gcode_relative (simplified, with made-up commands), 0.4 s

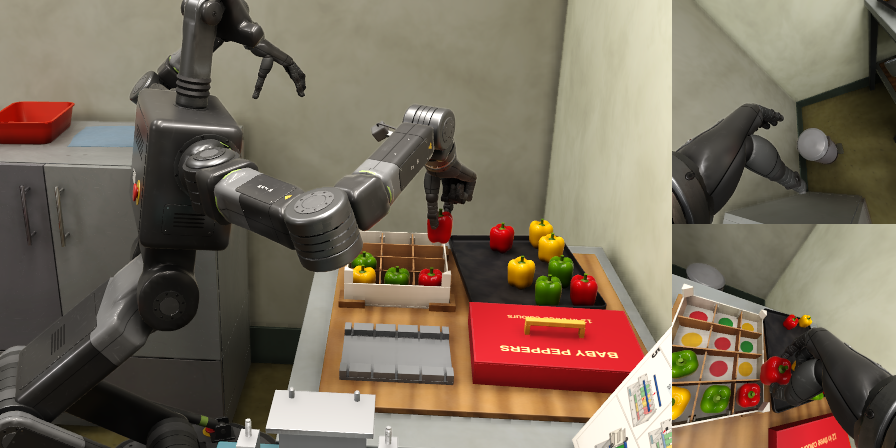R 460 -278 969, 1 0 -100, 75 66 0, 26, tips 15 18 124, 15 74 126, 6 45 63, -10 42 56, -22 42 51. L 324 432 1051, 0 0 -100, -100 0 0, 96, tips 15 12 123, 21 -106 124, 4 -106 125, -13 -107 122, -28 -104 102. Base. Camera -146 -1572 1517, 28 89 -37, 96 -29 1

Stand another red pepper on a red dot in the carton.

T1 G91 G1 X-45.2 Y44.4 Z-23.0 A-0.2 B0.4 C-13.3 S11.2
T2 G91 G1 X-0.4 Y0.3 Z0.0
